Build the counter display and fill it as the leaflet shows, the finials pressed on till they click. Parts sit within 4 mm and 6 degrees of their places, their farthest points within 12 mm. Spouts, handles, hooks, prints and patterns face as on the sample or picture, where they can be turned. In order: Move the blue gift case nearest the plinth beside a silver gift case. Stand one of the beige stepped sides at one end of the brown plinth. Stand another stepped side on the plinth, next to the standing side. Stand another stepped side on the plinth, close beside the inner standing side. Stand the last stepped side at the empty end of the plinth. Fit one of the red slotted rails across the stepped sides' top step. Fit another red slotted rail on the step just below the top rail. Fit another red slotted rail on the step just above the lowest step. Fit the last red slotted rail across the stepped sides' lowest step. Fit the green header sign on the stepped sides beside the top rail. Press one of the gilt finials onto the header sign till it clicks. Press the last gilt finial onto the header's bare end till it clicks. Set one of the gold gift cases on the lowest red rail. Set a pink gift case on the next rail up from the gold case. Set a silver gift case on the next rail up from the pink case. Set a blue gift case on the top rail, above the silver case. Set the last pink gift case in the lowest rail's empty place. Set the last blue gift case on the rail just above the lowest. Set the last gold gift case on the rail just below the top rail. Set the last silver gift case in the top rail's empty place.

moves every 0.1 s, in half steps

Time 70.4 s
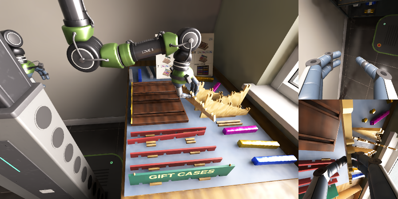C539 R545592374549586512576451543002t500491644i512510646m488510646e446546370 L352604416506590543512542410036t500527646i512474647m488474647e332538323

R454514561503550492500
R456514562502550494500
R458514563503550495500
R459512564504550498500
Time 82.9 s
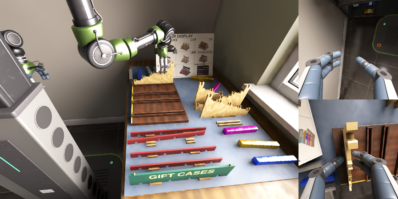C539 R519599442507599488510487401019t500481645i512518647m488517647e453545374 L352604416506590543512542410036t500527646i512474647m488474647e332538323

Rt500504500i500495500m500495500
Rt500504500i500495500m500495500
Rt500504500i500495500m500495500
Rt500504500i500495500m500495500
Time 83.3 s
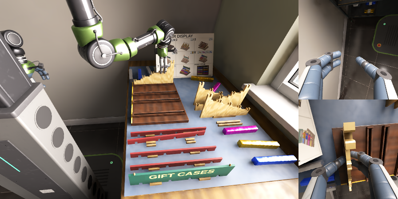C539 R519599442507599488510487401008t500486645i512511647m488511647e453545374 L352604416506590543512542410036t500527646i512474647m488474647e332538323

Rt500499500i500497500m500495500
Rt500512495i500490496m500490496
Rt500525486i500481490m500481490
Rt500534478i500474485m500475485
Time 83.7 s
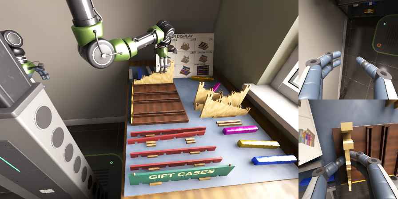C539 R519599442507599488510487401003t500488645i512509647m488508647e453545374 L352604416506590543512542410036t500527646i512474647m488474647e332538323

Rt500532479m500475485
Ri500474485m500474485
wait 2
R497496498
R493496495504500501500
R490494493
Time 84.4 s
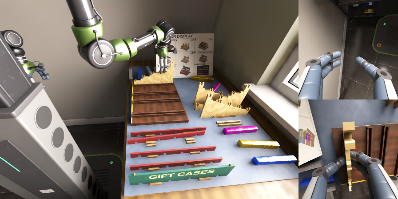C539 R519599442507599488510487401002t500489644i512509646m488508646e452545374 L352604416506590543512542410036t500527646i512474647m488474647e332538323

R490494493504500501500
hold
R492502497
R495506497
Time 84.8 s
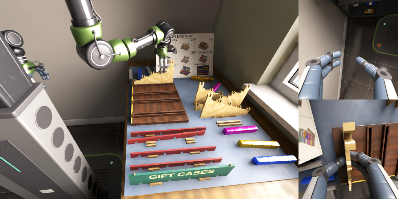C539 R519598442507599490510489401002t500489644i512509646m488508646e451545373 L352604416506590543512542410036t500527646i512474647m488474647e332538323

R495512497
R497516498500500503500
R498520496
R500522497499500504500
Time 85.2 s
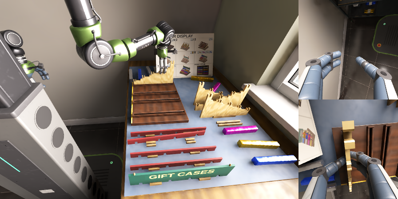C539 R519599442507599490510490401002t500489644i512509646m488508646e452545374 L352604416506590543512542410036t500527646i512474647m488474647e332538323

R500522497500500507500
R501520498499500509500
R501518498499500509500
R501516498
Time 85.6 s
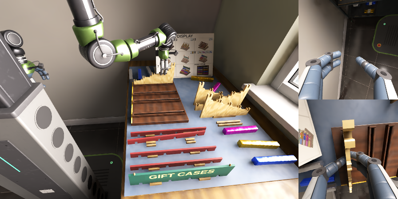C539 R520601442503599490510490401002t500490643i512509646m488509646e454545375 L352604416506590543512542410036t500527646i512474647m488474647e332538323

R500516497499500504500t500530482i500473485m500473485
R500516497
hold
R500516497
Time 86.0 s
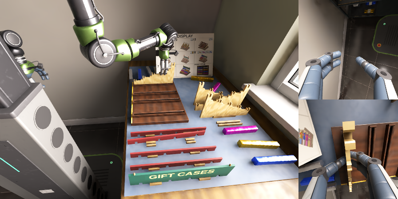C539 R520602442502599490510490401002t500490643i512509646m488509646e455545376 L351604415507590543512542410036t500527646i512474647m488474647e332538323

hold
R500514497
R500508497
R497500498t500523488i500479490m500479489
Rt500508497i500492497m500492497
R497500498t500499500i500501500m500501500
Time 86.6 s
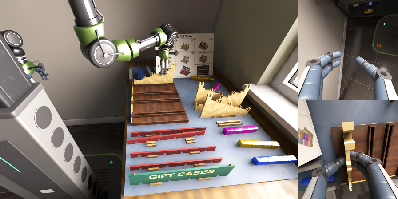C539 R520601442502599490510490401003t500489644i512509646m488509646e454545375 L352604416506590543512542410036t500527646i512474647m488474647e332539323

Rt500498500i500502500m500502500
Rt500498500i500503500m500503500
Rt500497500i500504500m500504500
Rt500494500i500506500m500507500
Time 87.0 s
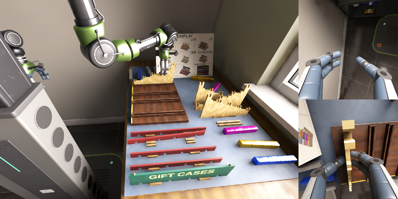C539 R520602442501599490510489401011t500485644i512513647m488513647e454545375 L352604416506590543512542410036t500527646i512474647m488474647e332539323

Rt500493501
Rt500497501
Ri500502500
R500496500
R500488500
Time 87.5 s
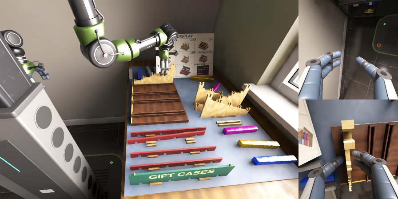C539 R520602442501599490510489401020t500481645i512518647m488518647e454545375 L352604416506590543512542410036t500527646i512474647m488474647e332538323

R500476500500498500500
R498460499498492499500
R497448498494486498500
R497444498491474496500
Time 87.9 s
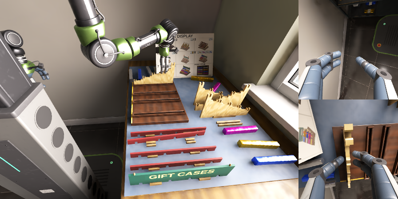C539 R520596442502599489513489402020t500481645i512518647m488518647e455545376 L352604416506590543512542410036t500527646i512474647m488474647e332538323

R497446498486466495500
R498454496485458494500
R500460493483456493500t500499500i500501500m500501500
R501468488481454492500
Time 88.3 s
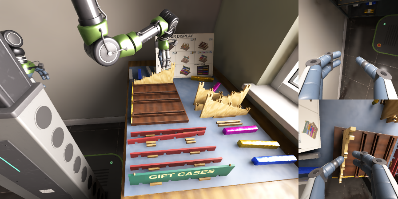C539 R520589442508598483530482406020t500481645i512518647m488518647e457545378 L352604416506590543512542410036t500527646i512474647m488474647e332538323

R504474483481454492500
R507480480483454490500
R511486474485456490500
R512492469485456490500
